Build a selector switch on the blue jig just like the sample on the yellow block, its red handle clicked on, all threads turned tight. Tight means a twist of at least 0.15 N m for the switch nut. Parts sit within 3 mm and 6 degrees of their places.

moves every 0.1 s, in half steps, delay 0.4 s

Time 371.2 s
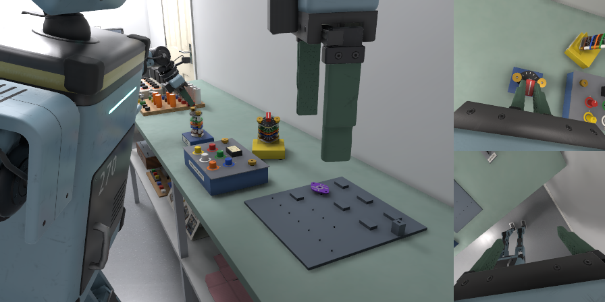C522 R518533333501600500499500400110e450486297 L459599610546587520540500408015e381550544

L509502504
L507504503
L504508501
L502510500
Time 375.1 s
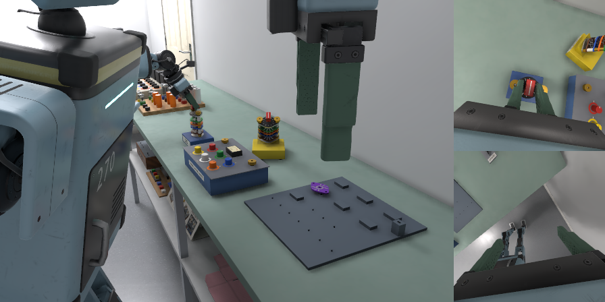C522 R518533333501600500499500400110e450484297 L462602612546587520539500408024e384548546

L471428487
L478444490
L487464494
L493482497
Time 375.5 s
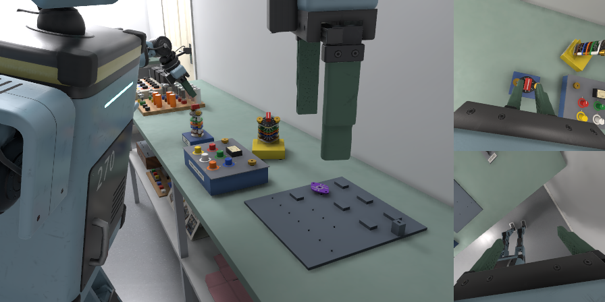C522 R518533333500600500499500400110e450484298 L459587611546587520540500408029e381545544

hold
hold
hold
hold
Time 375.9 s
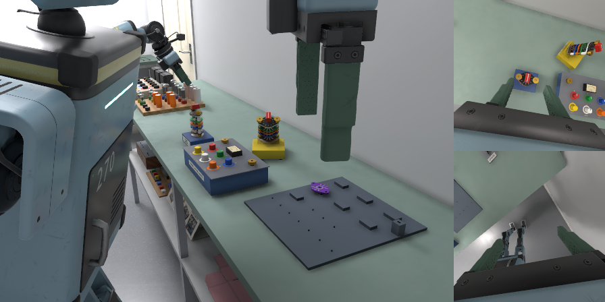C522 R518533333501600500499500400110e450484298 L455578609546587520540500408060e378542543

hold
hold
hold
hold
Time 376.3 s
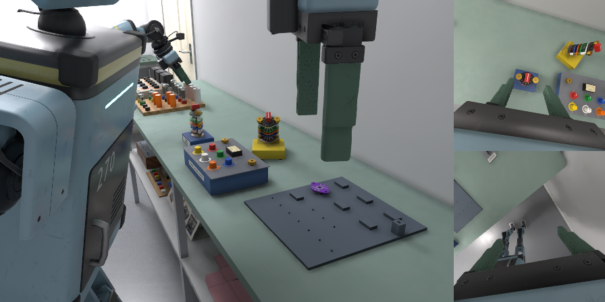C522 R518533333501600500499500400110e450484297 L455578609546587520540500408060e378542543

hold
hold
hold
hold
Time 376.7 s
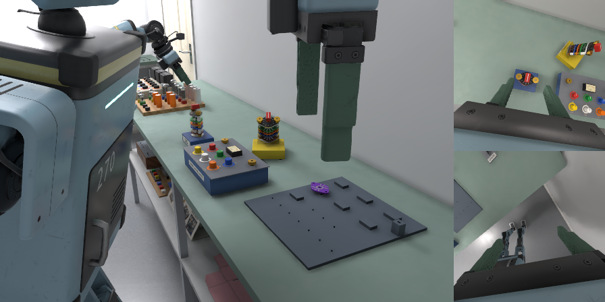C522 R518533333501600500499500400110e450484297 L455578609546587520540500408060e378542543

done
